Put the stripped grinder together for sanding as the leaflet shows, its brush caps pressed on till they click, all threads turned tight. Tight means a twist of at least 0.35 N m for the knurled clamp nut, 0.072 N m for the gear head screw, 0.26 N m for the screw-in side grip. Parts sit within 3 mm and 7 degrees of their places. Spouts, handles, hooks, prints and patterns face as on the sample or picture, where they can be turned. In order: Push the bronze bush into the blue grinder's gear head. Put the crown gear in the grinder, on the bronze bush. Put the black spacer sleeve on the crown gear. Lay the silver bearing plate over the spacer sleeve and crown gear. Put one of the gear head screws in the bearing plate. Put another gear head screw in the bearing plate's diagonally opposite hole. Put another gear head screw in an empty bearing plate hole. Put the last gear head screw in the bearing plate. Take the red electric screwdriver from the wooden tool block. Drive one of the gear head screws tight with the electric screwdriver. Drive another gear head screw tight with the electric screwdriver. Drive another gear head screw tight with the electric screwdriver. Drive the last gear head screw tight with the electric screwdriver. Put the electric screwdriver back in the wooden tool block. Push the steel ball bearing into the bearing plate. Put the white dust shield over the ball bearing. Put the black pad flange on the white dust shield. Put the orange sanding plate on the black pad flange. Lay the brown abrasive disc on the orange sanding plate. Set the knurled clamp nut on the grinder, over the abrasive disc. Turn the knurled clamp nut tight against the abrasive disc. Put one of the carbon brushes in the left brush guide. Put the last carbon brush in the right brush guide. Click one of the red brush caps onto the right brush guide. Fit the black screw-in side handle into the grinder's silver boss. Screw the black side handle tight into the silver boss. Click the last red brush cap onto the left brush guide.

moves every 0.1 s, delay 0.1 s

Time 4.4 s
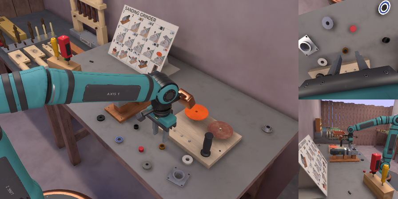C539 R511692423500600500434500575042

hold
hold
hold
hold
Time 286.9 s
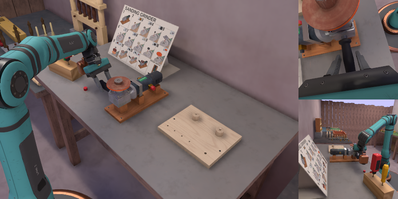C539 R452685493536587467426505433046

hold
hold
R499500499500500500490
R501500500
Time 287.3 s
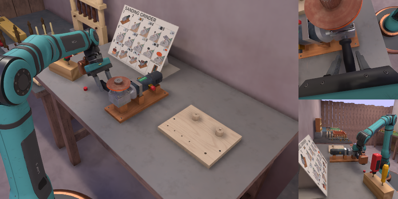C539 R452684493534587463426500433042

R502501501
R503509501
R501519501
R501527500
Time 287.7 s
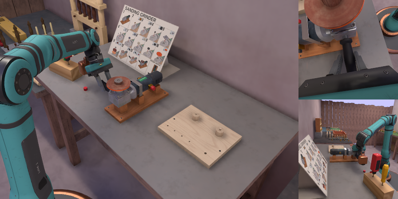C539 R452686493534587463426500433036

R500529499
R497522497
R494510494
R494495494
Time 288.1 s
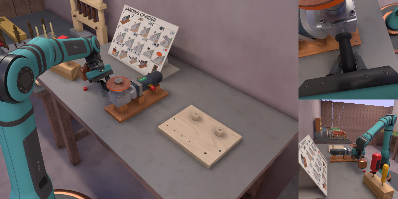C539 R452694493534587463426500433036

R496481496
R498472497
R498470498
R501477501
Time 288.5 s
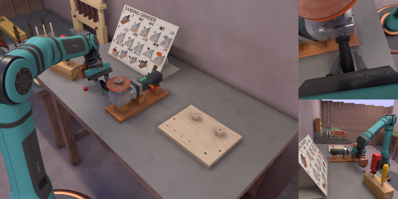C539 R451689492534587463426500433037

R504488503
R504504504
R503518502
R501527500
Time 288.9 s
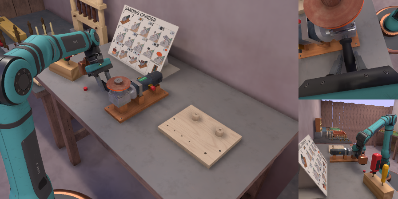C539 R452686493534587463426500433036

R500529500
R497522497
R494510494
R494494494
